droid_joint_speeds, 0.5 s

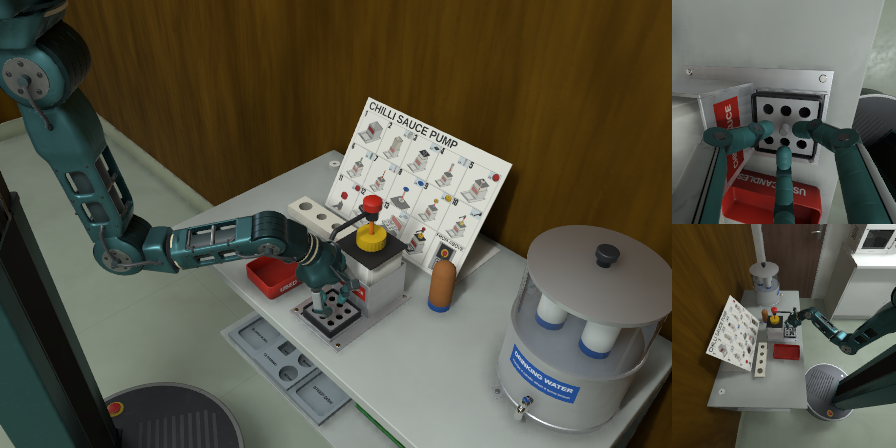R joints 14 1 104 17 -56 162, 487 -61 55, 19 6 -98, -98 -2 -19, 26, tips 0 -22 152, 17 10 152, -19 11 152. Torso joints 701. Base. Camera 310 -855 907, 18 76 -62, 97 -23 1

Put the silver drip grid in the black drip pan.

[0.38, -0.24, 0.41, 0.28, -0.24, -0.27, 0.73, 0.000, -0.002, 0.000, 0.003, 0.002, 0.000, 0.000, 0.000, 0.000, 0.000, 0.000, 0.000, 0.000]
